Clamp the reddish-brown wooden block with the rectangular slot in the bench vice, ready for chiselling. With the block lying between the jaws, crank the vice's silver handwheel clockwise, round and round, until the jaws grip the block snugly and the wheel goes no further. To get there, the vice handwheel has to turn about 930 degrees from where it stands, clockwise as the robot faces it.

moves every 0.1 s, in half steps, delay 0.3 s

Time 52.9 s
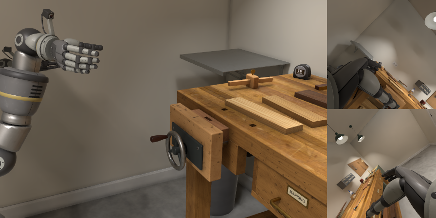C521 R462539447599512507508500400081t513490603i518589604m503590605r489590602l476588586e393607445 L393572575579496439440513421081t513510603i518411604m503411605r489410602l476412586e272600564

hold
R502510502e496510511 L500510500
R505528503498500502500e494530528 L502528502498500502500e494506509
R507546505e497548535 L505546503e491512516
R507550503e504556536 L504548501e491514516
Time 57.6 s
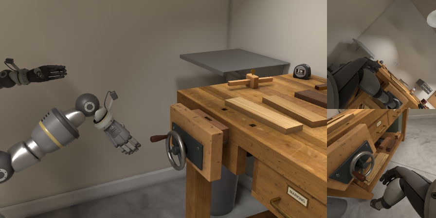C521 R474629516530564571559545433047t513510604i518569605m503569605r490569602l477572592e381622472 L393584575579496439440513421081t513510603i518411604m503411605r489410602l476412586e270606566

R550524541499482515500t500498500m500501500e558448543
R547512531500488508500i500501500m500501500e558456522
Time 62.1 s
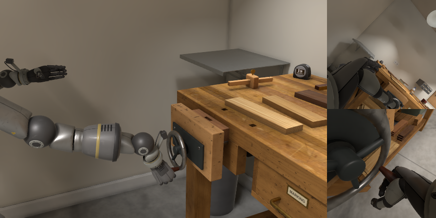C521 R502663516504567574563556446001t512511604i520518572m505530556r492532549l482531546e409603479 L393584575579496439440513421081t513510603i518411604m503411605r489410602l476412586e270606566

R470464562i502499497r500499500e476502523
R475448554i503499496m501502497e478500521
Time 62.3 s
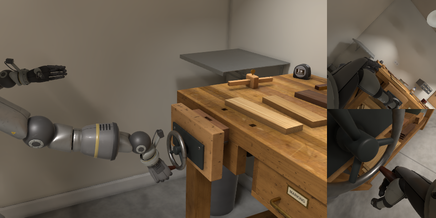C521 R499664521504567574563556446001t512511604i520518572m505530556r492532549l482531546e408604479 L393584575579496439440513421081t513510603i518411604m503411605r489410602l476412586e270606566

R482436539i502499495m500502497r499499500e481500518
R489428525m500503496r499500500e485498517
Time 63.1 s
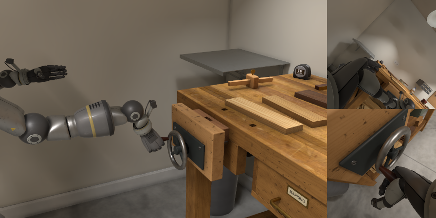C521 R495639532504566575563557447001t512511604i522517568m506531554r491531549l482531546e402604486 L393584575579496439440513421081t513510603i518411604m503411605r489410602l476412586e270606566

R532490432e520492488
R532508430i501499498e521496483
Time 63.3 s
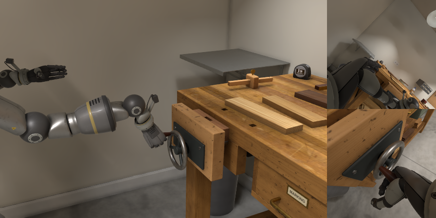C521 R497634528504566575563557447001t512511604i522517569m506530554r491532549l482531546e404603486 L393584575579496439440513421081t513510603i518411604m503411605r489410602l476412586e270606566

R531528432e521498481
R528544439i501499497e520500479
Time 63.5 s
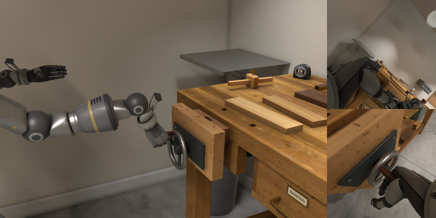C521 R500633521504566575563556446001t512511604i522517568m506531554r491532549l482531546e405602485 L393584575579496439440513421081t513510603i518411604m503411605r489410602l476412586e270606566

R522558450e518502478
R514572462e516504478
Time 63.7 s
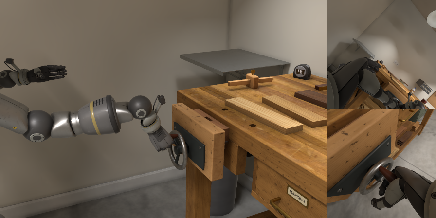C521 R503635515505567574563556446001t512511604i523516567m506531554r491532549l482531546e407601484 L393584575579496439440513421081t513510603i518411604m503411605r489410602l476412586e270606566

R506582480e510504481
R500584498
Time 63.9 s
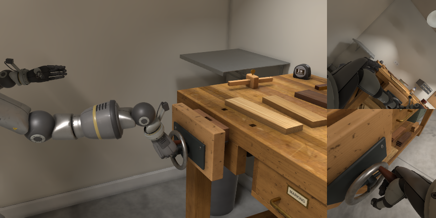C521 R506639509505567574563555446001t512510604i523516565m506532554r491532549l482531546e409601482 L393584575579496439440513421081t513510603i518411604m503411605r489410602l476412586e270606566

R490582519
R481576537
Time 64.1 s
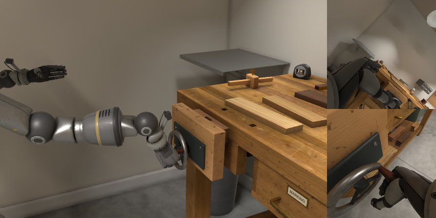C521 R507647507505567574563555445001t513510604i523516565m506532553r491532549l482531546e411601480 L393584575579496439440513421081t513510603i518411604m503411605r489410602l476412586e270606566

R474564553
R469548564e493504504
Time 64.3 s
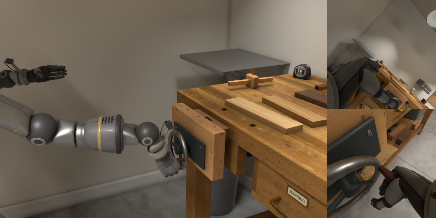C521 R507654507505567574563555446001t513510604i523516565m506532553r491532549l482531546e412601478 L393584575579496439440513421081t513510603i518411604m503411605r489410602l476412586e270606566

R464528571e486506509
R464512573e481504518
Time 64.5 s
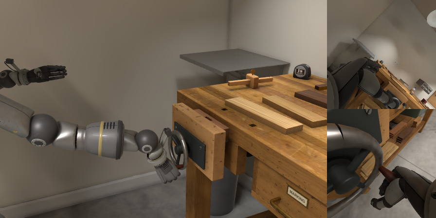C521 R506661511505567574563556446001t512510604i523516565m506532553r491532549l482531546e412601478 L393584575579496439440513421081t513510603i518411604m503411605r489410602l476412586e270606566

R464492573i500500499e477504525
R466474569i501499496e475504526
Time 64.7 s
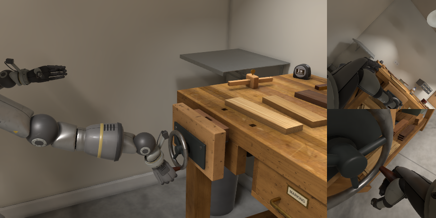C521 R503664518504566575563556447001t512511604i523516565m506532554r491532549l482531546e411602478 L393584575579496439440513421081t513510603i518411604m503411605r489410602l476412586e270606566

R470454560i501499494e473502526
R477440548e476502523
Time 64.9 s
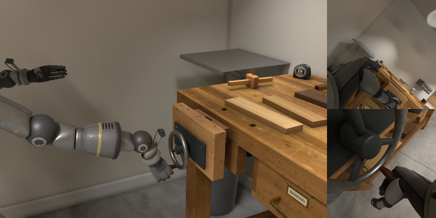C521 R500663525504566575563557447001t512511604i523516565m506532554r491532549l482531546e409603480 L393584575579496439440513421081t513510603i518411604m503411605r489410602l476412586e270606566

R484430530i501499497e480500521
R493428514e485498515
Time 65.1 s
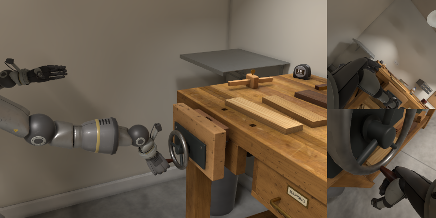C521 R497659531504566575563557447000t512511604i523516563m506531554r491532549l482531546e407603483 L393584575579496439440513421081t513510603i518411604m503411605r489410602l476412586e270606566

R500428498
R506430482
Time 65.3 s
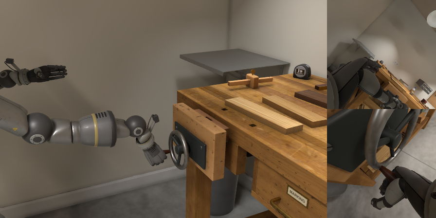C521 R495652535504566575563557447000t512511604i524516561m506531554r491532549l482531546e404603485 L393584575579496439440513421081t513510603i518411604m503411605r489410602l476412586e270606566

R514438468
R519446457e510490500
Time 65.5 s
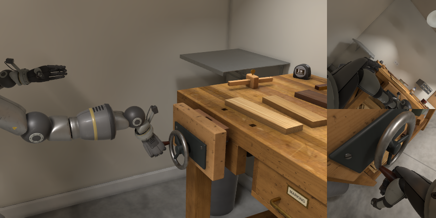C521 R495644535504566575563557447000t512511604i524516561m506531554r491532549l482531546e404603486 L393584575579496439440513421081t513510603i518411604m503411605r489410602l476412586e270606566

R525460446e514490499
R529476436e517492492
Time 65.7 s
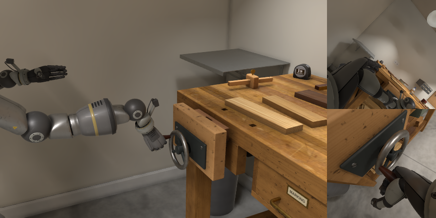C521 R497638532504566575563557447000t512511604i524516561m506531554r491532549l482531546e404602486 L393584575579496439440513421081t513510603i518411604m503411605r489410602l476412586e270606566

R532496432e519494486
R532514430e521494481
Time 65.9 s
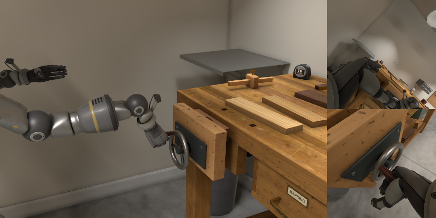C521 R499634527504566575563557447000t512511604i524516562m506531554r491532549l482531546e405601486 L393584575579496439440513421081t513510603i518411604m503411605r489410602l476412586e270606566

R529534435i500500498e520498479
R524550442i500500497e520500477
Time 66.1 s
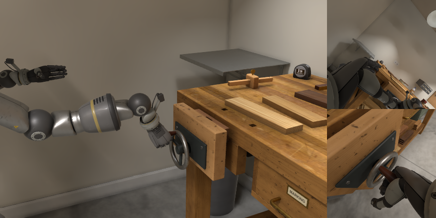C521 R502633521504566575563556447000t512511604i524515561m506531554r491532549l482531546e407600485 L393584575579496439440513421081t513510603i518411604m503411605r489410602l476412586e270606566

R519566455i500500497e517504476
R512578469e513504477
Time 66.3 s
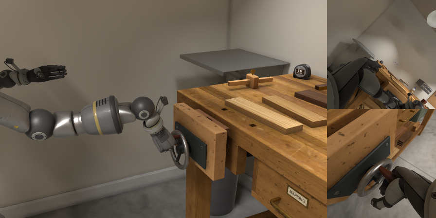C521 R505635514505567574563556446000t512511604i524515560m506532554r491532549l482531546e409600483 L393584575579496439440513421081t513510603i518411604m503411605r489410602l476412586e270606566

R502584489e510506481
R493586508
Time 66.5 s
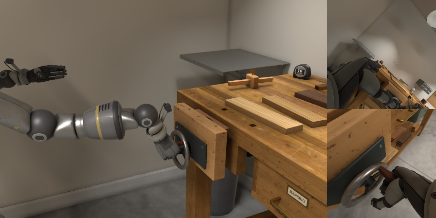C521 R508641509505567574563555446001t512510604i524515558m506532554r491532549l482531546e411600480 L393584575579496439440513421081t513510603i518411604m503411605r489410602l476412586e270606566

R487576523
R480564533
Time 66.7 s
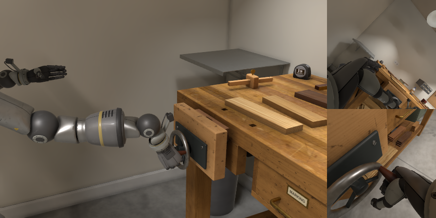C521 R509648507505567574563555445001t513510604i524515558m506532553r491532549l482531546e413600478 L393584575579496439440513421081t513510603i518411604m503411605r489410602l476412586e270606566

R479550537
R478542540
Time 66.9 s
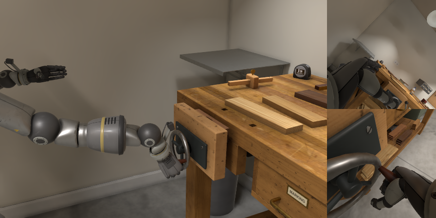C521 R509656508505567574563555446001t512510604i524515558m506532553r491532549l482531546e414600477 L393584575579496439440513421081t513510603i518411604m503411605r489410602l476412586e270606566

R479532535
R479528535e496504501
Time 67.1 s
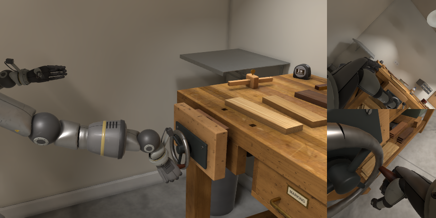C521 R507660511505567574563556446001t512510604i524515558m506532553r491532549l482531546e414600477 L393584575579496439440513421081t513510603i518411604m503411605r489410602l476412586e270606566

R480524533
R480524531
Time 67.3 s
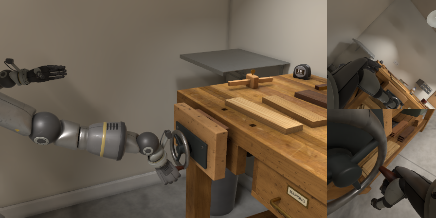C521 R507661513505566575563556446001t512510604i524515558m506532553r491532549l482531546e414600477 L393583574579496439440513421081t513510603i518411604m503411605r489410602l476412586e270606566

hold
hold
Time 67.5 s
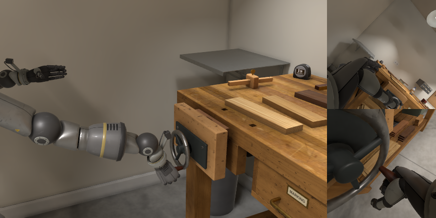C521 R507662514505566575564556447002t512510604i524515558m506532553r491532549l482531546e415600476 L393583574579496439440513421081t513510603i518411604m503411605r489410602l476412586e270606566

R488512513
R493500497t500501500m500500499
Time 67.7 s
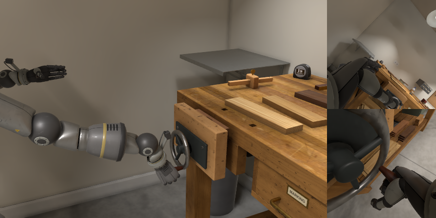C521 R507662514505566575564556447002t512510604i524515558m506532553r491532549l482531546e415600475 L393583574579496439440513421081t513510603i518411604m503411605r489410602l476412586e270606566

R495494495t500499500i500500501m500500499
R493492495m500500499
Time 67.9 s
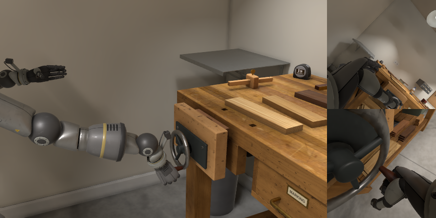C521 R506662514504566575564556447002t512510604i524515558m506532553r491532549l482531546e415600475 L393584574579496439440513421081t513510603i518411604m503411605r489410602l476412586e270606566

R491488494t500498500i500501501m500501499r500501501l499500501
R490486490t500498500m500501499
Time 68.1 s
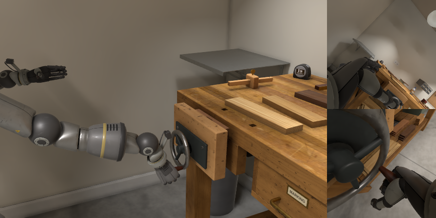C521 R506662514504566575563556447002t512510604i524515558m506533554r491532549l482531546e414601476 L393584575579496439440513421081t513510603i518411604m503411605r489410602l476412586e270606566

R485486487t500495501i495508520m499501517r500499517l501499514
R478486484t500490500i492533539m498514536r499509537l500507534
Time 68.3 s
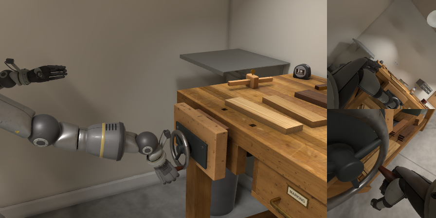C521 R505661513504567575563556447003t512509604i524516560m506533556r491532550l482531546e412602477 L394584575579496439440513421081t513510603i518411604m503411605r489410602l476412586e270606566

R465488479t500487500i494557540m497548546r498524544l499522541e454524522
R450498476i500565520m499535531r497534534l496534533e440530527
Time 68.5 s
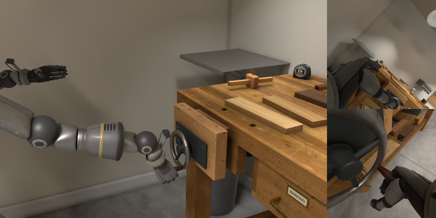C521 R504661513503566575563557447006t512507605i522518566m506533559r492531553l481530549e410603478 L394584575579496439440513421081t513510603i518411604m503411605r489410602l476412586e270606566

R438506470i504546503r499528516l495533515e428534528
R431502464t500500499i502511499m500508501r500519505l498524502e424532528
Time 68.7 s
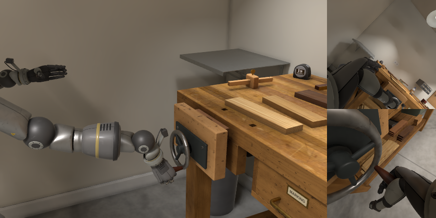C521 R501658510504566575563556447033t512500605i516545599m504546592r491538585l482535579e406605480 L393583575579496439440513421081t513510603i518411604m503411605r489410602l476412586e270606566

R436498467t500502500i500493502m500507502r500515502l499515498e432522527
R461498480i499489503
